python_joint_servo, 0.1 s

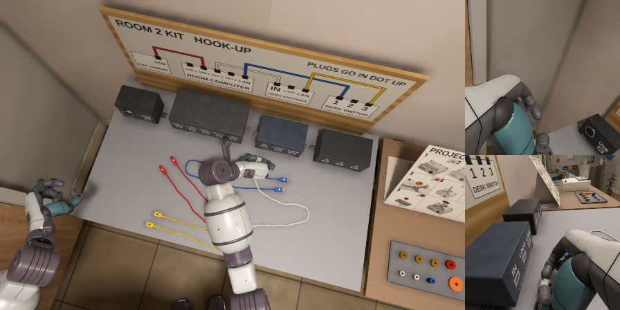R joints 27 7 -11 89 -41 -100 130, 696 -359 33, 52 -28 -81, -48 -88 -1, 5, tips 23 39 134, 26 74 137, 9 56 77. L joints 23 46 -24 137 5 -87 115, 601 237 279, 60 -40 -69, -55 -83 0, 14, tips 24 -34 134, 26 -82 136, 9 -55 93. Torso joints 556. Base. Camera 395 -221 1160, 28 -3 -96, -10 -100 0
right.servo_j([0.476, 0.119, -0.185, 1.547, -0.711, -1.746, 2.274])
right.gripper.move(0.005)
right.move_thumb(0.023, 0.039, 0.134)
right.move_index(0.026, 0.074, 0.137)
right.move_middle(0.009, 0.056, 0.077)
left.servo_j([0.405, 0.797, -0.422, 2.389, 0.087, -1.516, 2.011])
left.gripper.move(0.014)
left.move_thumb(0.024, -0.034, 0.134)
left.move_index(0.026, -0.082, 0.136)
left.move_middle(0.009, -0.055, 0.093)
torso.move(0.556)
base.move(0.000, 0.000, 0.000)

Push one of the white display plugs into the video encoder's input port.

right.servo_j([0.422, 0.124, -0.213, 1.627, -0.708, -1.764, 2.249])
right.gripper.move(0.000)
right.move_thumb(0.025, 0.052, 0.127)
right.move_index(0.029, 0.061, 0.129)
left.servo_j([0.403, 0.797, -0.422, 2.388, 0.086, -1.515, 2.011])
left.gripper.move(0.013)
left.move_thumb(0.024, -0.033, 0.133)
left.move_index(0.026, -0.082, 0.135)
